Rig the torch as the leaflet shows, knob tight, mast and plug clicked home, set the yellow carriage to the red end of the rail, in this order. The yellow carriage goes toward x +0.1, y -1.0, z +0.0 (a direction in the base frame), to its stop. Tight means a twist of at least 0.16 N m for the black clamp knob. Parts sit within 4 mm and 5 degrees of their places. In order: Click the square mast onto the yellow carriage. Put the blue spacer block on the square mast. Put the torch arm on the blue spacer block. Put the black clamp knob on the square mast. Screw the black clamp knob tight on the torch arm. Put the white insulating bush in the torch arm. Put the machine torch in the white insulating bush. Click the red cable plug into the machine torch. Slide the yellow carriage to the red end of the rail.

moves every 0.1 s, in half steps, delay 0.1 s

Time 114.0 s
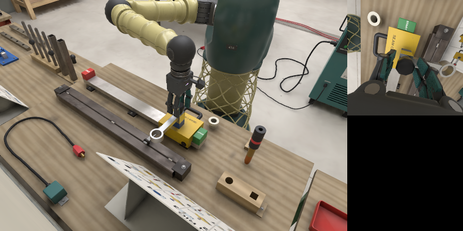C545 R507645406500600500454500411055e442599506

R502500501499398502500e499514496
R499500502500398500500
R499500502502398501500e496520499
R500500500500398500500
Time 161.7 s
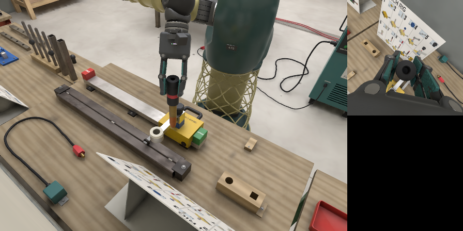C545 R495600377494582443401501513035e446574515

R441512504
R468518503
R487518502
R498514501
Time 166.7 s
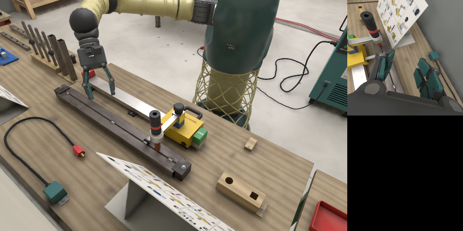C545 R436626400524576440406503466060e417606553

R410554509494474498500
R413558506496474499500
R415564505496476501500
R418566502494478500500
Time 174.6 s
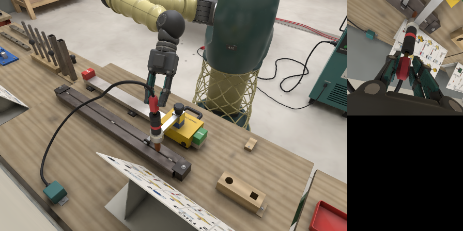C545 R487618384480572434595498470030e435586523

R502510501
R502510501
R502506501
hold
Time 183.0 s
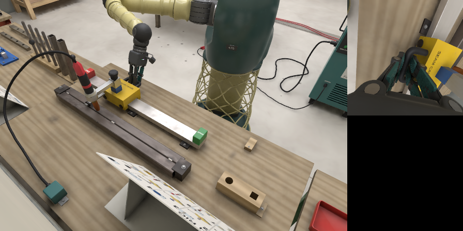C545 R450673486479593470445464425015e414623614

R416506567
R424506561
R437506553
R447508545
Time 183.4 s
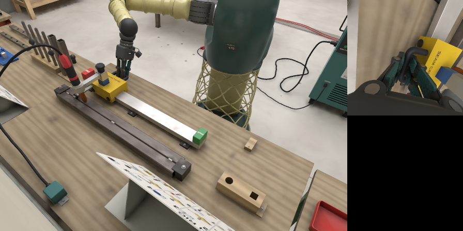C545 R434673498479593470445464425015e420629632

R461508535
R471508527
R479508521
R482508520e506496516
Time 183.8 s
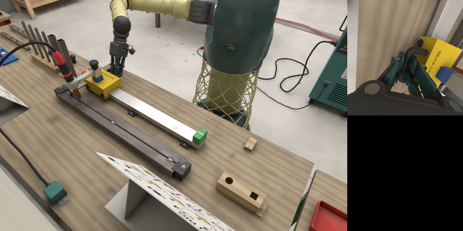C545 R428673503479593470445464425015e422631639

R482508518
R484508518
R487508515
R487508515
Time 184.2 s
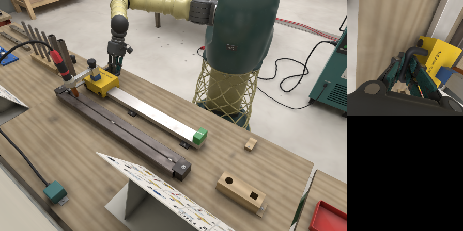C545 R425673505479593470445463425015e423631641

R487508515
hold
R490508512
R493508509
R495508509
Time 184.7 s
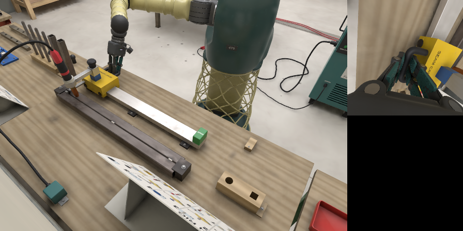C545 R425673505479593470445463425015e423631641

R495508509
R495508509
hold
R499500502500500500500
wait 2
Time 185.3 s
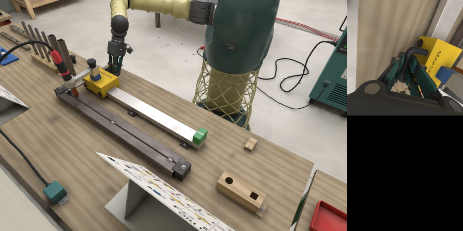C545 R425673505479593470445463425015e423631641

hold
R502498501
hold
hold
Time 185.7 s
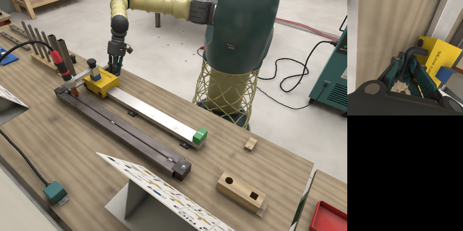C545 R425673505479593470445463425015e423631641

hold
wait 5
R502498499500500500535
hold
hold
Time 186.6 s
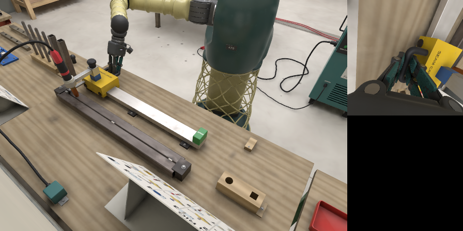C545 R425673505479593470445463425022e423631641

hold
hold
hold
R501496502
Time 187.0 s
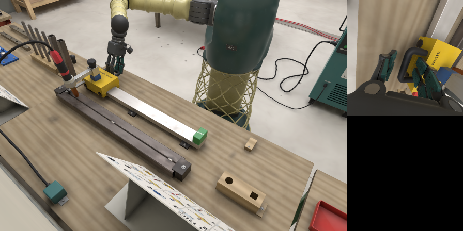C545 R426673505479593470445464425050e423631640

R506484508500502500500
R513466514500500500500
R515446519
R517430521
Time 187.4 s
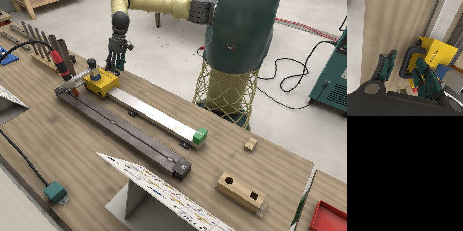C545 R427666508479593470445463425050e424631642

R518422524
R518422526
R516432523
R513446518
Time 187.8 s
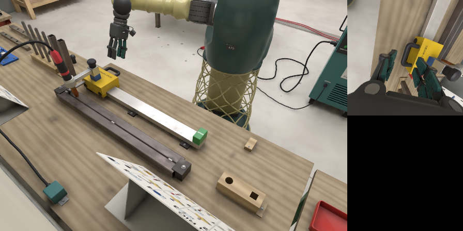C545 R431650513479593470445463425050e425632643

R509462511
R507474506
R505484504
R503492503
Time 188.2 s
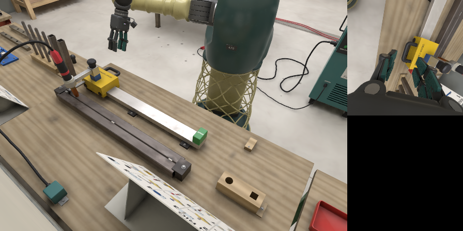C545 R432644515479593470445463425050e424632643

R502496501
hold
hold
hold
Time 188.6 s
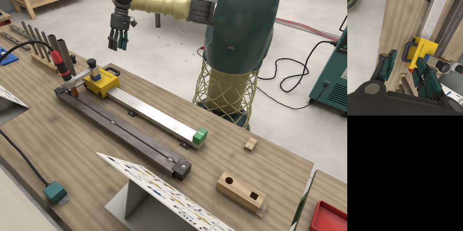C545 R433643515479593470445464425050e424632642

hold
hold
hold
hold
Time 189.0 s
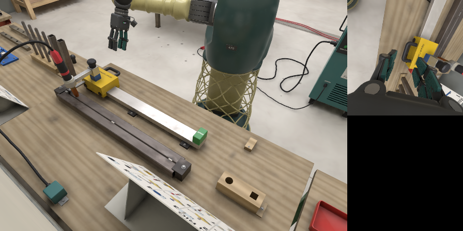C545 R432643515479593470445464425050e424632642

hold
hold
